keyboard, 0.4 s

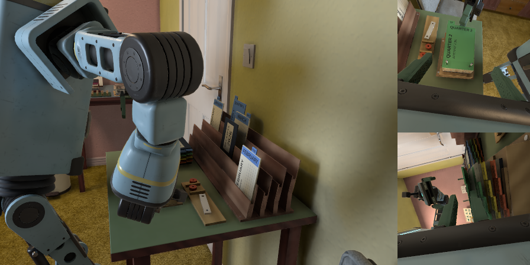R -119 350 749, -1 8 100, 2 100 -8, 24. L -173 245 935, 15 67 -73, -98 0 -20, 110. Base. Camera 470, 1 31 95, 100 -2 0

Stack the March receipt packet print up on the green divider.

R> d30 r12 s34 q4 l2
